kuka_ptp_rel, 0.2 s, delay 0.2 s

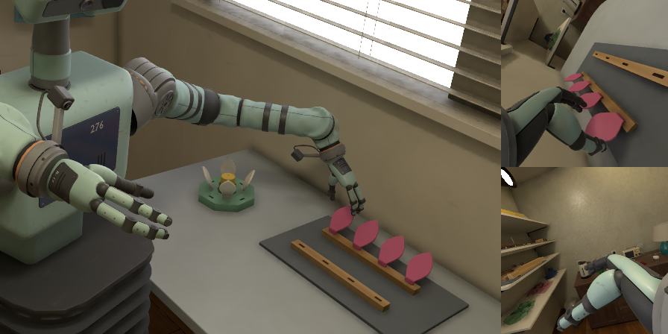R joints -2 107 37 136 70 -59 156, 442 -253 534, 67 64 -38, 73 -66 17, 81, tips 13 -10 103, 18 89 104, 3 90 105. L joints -16 61 25 83 103 -67 -33, 340 633 102, 6 17 -98, -95 32 0, 63, tips 12 -2 104, 18 -77 106, 3 -77 106. Torso joints 284. Base. Camera 852 -786 937, -43 78 -46, 85 52 9

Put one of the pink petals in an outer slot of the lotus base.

R: PTP_REL {A1 0.01, A2 -0.06, A3 0.02, A4 0.02, A5 0.03, A6 -0.04, A7 -0.04}
L: PTP_REL {A1 1.16, A2 -1.23, A3 -0.84, A4 -1.84, A5 -0.62, A6 0.64, A7 -2.00}
L: GRIP(62.9)
